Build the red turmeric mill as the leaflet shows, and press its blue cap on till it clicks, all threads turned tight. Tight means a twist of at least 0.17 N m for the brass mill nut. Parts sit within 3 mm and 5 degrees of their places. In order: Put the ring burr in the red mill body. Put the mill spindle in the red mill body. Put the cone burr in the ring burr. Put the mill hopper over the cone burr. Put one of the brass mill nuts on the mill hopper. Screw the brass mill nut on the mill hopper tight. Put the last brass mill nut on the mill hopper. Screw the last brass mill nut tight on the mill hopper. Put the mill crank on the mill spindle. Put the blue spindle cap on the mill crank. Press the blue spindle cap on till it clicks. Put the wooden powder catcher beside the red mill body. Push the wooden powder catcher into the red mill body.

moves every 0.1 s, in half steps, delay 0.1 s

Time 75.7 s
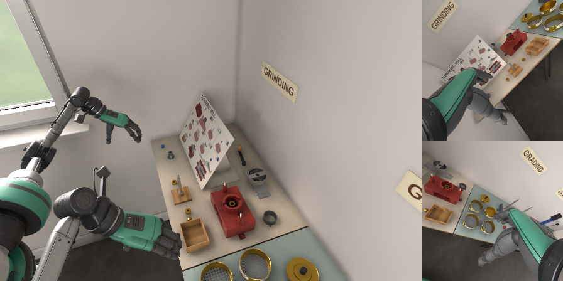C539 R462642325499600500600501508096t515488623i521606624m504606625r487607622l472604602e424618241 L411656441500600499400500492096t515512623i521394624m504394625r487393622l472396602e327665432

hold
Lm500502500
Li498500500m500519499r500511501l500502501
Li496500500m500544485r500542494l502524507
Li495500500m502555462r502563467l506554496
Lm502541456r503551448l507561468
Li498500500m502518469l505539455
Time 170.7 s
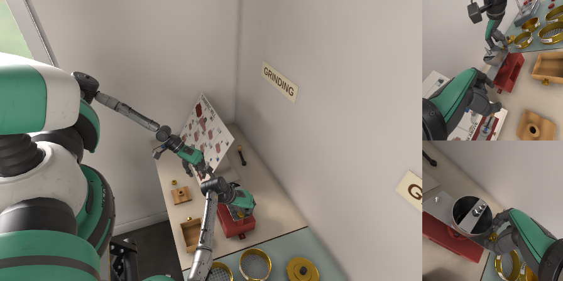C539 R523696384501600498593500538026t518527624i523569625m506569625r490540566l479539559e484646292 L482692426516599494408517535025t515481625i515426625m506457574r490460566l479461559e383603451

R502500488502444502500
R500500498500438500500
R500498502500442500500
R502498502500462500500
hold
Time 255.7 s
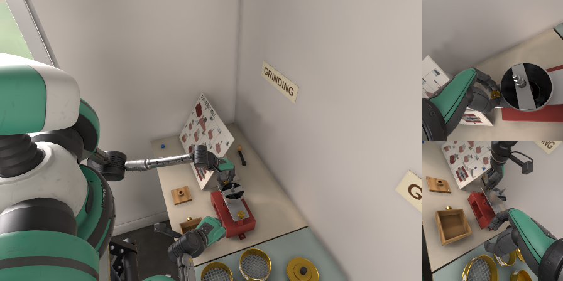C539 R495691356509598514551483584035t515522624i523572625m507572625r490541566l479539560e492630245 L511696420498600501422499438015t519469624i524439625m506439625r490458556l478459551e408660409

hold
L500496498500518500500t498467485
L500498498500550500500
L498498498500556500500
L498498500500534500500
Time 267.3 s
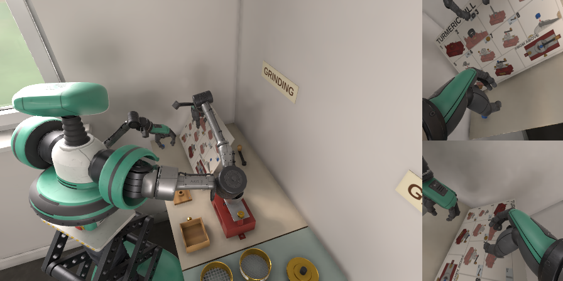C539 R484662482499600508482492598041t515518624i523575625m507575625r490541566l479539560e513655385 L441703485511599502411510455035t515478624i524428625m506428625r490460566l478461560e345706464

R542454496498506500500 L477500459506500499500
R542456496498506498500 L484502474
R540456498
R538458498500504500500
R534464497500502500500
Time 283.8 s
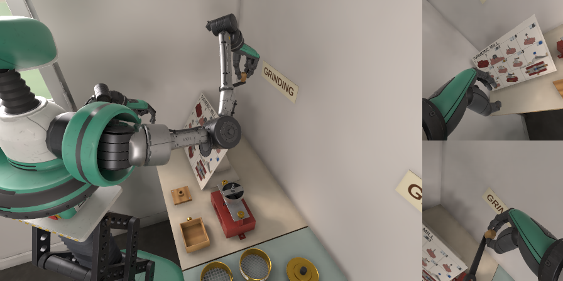C539 R531602465499600501584500554018t514531624i523564625m506564625r490542556l478541551e506611390 L431656468510599507417513445035t515478624i524428625m506428625r490460566l478461560e335655434

B500500421
B500499417
B500499416
B501500416
B501500419
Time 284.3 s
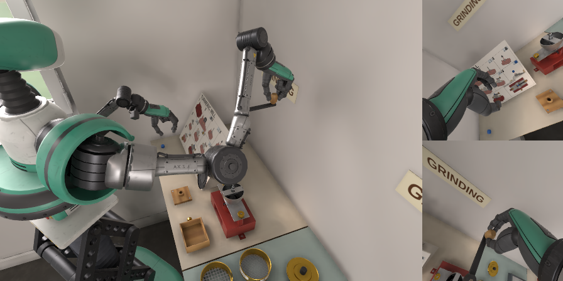C539 R553602418499600501596501526018t514531624i523564625m506564625r490542556l478541551e505611351 L458656450512599504405512473035t515478624i524428625m506428625r490460566l478461560e359655448

B500500423
B500500428
B500500435
B500499445
B500499455
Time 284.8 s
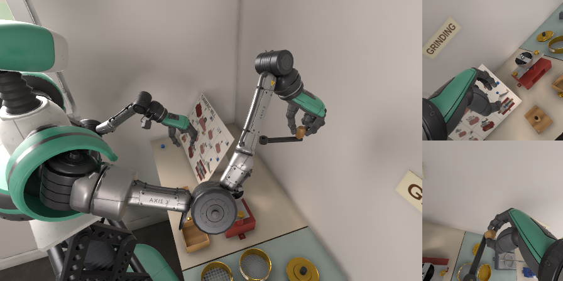C539 R558602378499600501600501503018t514531624i523564625m506564625r490542556l478541551e498611328 L474656433512599501401512496035t515478624i524428625m506428625r490460566l478461560e375655453

B500500466
B500500478
hold
Rt503519493
hold
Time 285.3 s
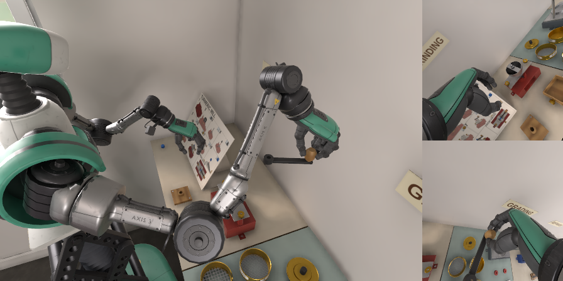C539 R558602360500600501600500492018t514531624i523564625m506564625r490542556l478541551e493611316 L480656423512599500401512506035t515478624i524428625m506428625r490460566l478461560e384655454

hold
hold
R496530501500510500500
R492564503502518502500
R487592506509522509500
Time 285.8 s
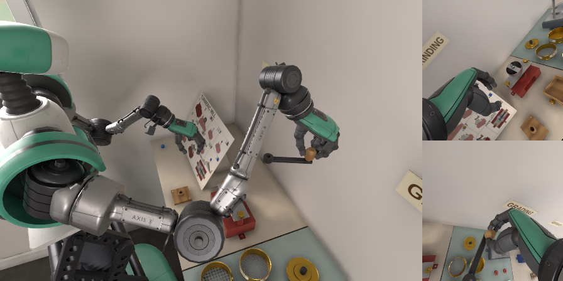C539 R558603361500600501600500490017t515531624i523564625m506564625r490542556l478541551e492612316 L480656423512599499401512506035t515478624i524428625m506428625r490460566l478461560e383655454

R481598505517522516500
R477596506521518519500
R476586504523516521500
R473584506523516521500
R469588509521518517500
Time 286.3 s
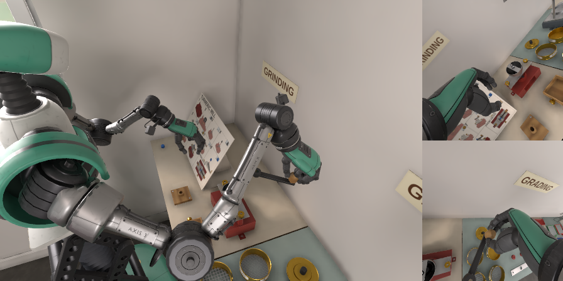C539 R552629362487597518595517473017t515531624i523564625m506564625r490542556l478541551e485629313 L480656423512599499401512506035t515478624i524428625m506428625r490460566l478461560e383655454

R464578516510524511500
R461562520498534502500
R456544527490542498500e491516505
R453534534486546498500e515470479
R456526531484546498500e540418459
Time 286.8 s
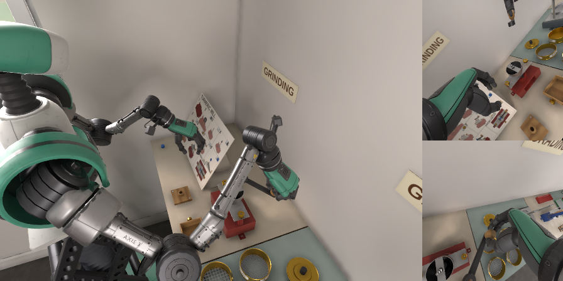C539 R542646368489596525583522449017t515531624i523564625m506564625r490542556l478541551e480635311 L480656423512599499401512506035t515478624i524428625m506428625r490460566l478461560e384655454

R459526523484544498500e549392462
R462526518484542500500e548388482
R462526518486542500500e544396507
R465524520486542500500e536406525
R461530522486544500500e531420546
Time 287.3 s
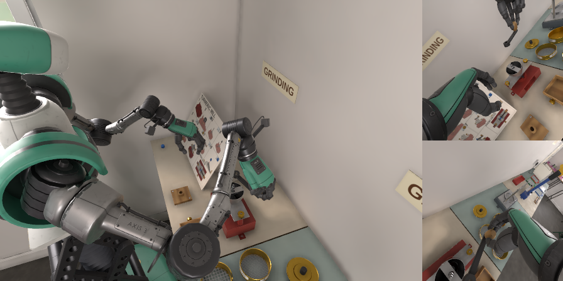C539 R532653374498599513558511420017t515531624i523564625m506564625r490542556l478541551e492610309 L480656423512599500401512506035t515478624i524428625m506428625r490460566l478461560e384655454

R457540525484548498500e526436565
R463552520486542498500e518460566
R479556511492524499500e509480545
R494548503e503494522
R500528498500502500500e501500508
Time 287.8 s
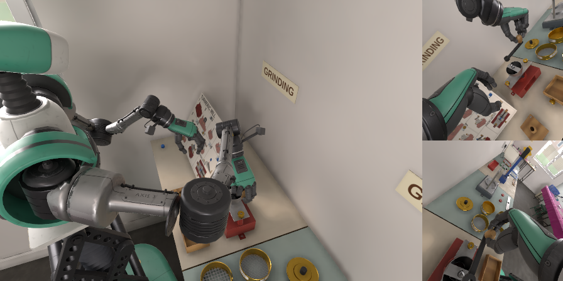C539 R524663378502600502532501405017t515531624i523564625m506564625r490542556l478541551e495601321 L480656423513599499401513506035t515478624i524428625m506428625r490460566l478461560e384655454

R500508498500500500500
hold
hold
hold
hold
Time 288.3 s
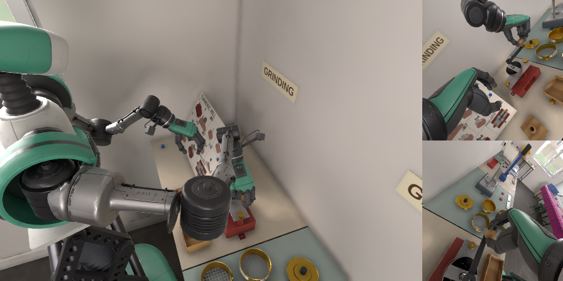C539 R524667378502600502531501405017t515531624i523564625m506564625r490542556l478541551e496601322 L480656423512599499401512506035t515478624i524428625m506428625r490460566l478461560e384655454

R500498500
R500496500
Rt502518494i499487495m500492496
hold
hold
R502508502498498502500
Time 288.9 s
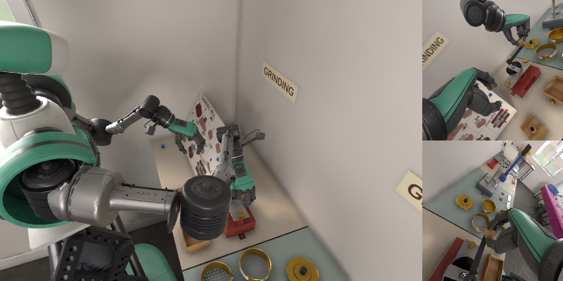C539 R524667378502600502531501405017t515531624i524563625m506564624r490542556l478541551e496601322 L480656423512599499401512506035t515478624i524428625m506428625r490460566l478461560e384655454

R507516503
R504522501498498502500
R502522500
R500516500
hold
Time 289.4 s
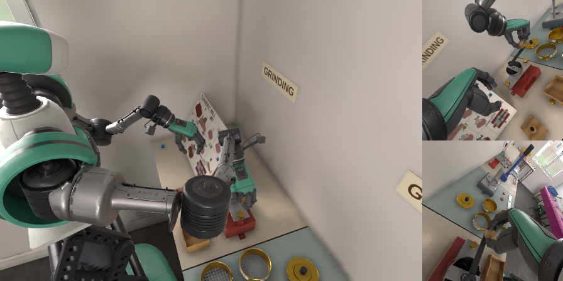C539 R525672378500600501532501405017t515531624i524563625m506563624r490542556l478541551e495603323 L480656423512599499401512506035t515478624i524428625m506428625r490460566l478461560e384655454

hold
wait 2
R502500502
R502504502
R500506502
hold
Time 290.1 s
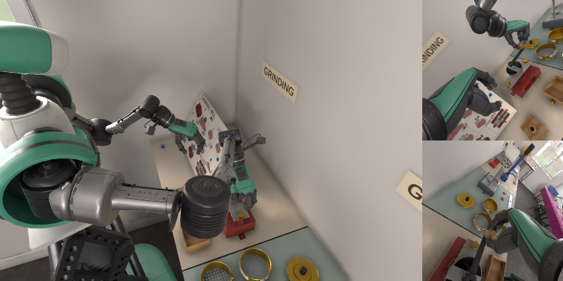C539 R526672378500600501532501405017t515531624i524563625m506563624r490542556l478541551e495603324 L480656423512599499401512506035t515478624i524428625m506428625r490460566l478461560e384655454

hold
hold
R500504498502500502500t503520493m500493498
R502510498
R502514498503500504500
R502514500503500504500
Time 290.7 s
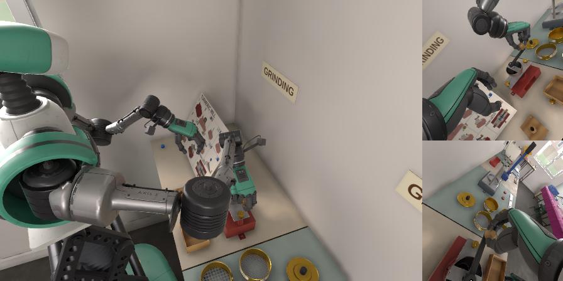C539 R526674378500600502532502405017t515531624i524563625m506564625r490542556l478541551e495604324 L480656423512599499401512506035t515478624i524428625m506428625r490460566l478461560e384655454

Rt502513496i498492497m500496498r500501499l500501499
R500502498t502510497i498494498m500497499
Rt501503499i499498499m500499499r499500500l500499500
Rt500499500i501500500m500500501r500499501l500499501
R500500500i501501500m500501500
